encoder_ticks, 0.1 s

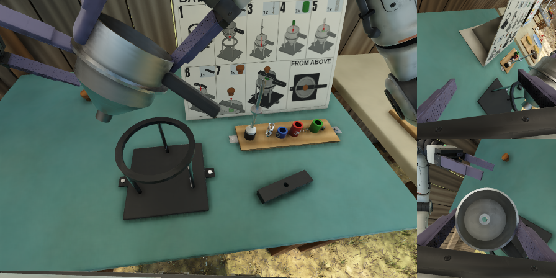R joints 84 12 -47 97 -86 87 61, 401 114 260, -1 71 -70, 40 -64 -65, 112. L joints 58 68 -35 89 -55 84 6, 489 277 183, 20 -80 -56, -35 -59 73, 128. Torso joints 295. Base. Camera 145 2 397, 61 2 -79, 3 -100 0
3005,2180,1510,3155,1073,3037,2741,112,2712,2825,1651,3063,1428,3006,2121,128,295,0,0,2048

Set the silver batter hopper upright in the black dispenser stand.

3055,2163,1487,3163,1071,3081,2719,102,2753,2828,1623,3089,1328,3000,2181,128,295,0,0,2048
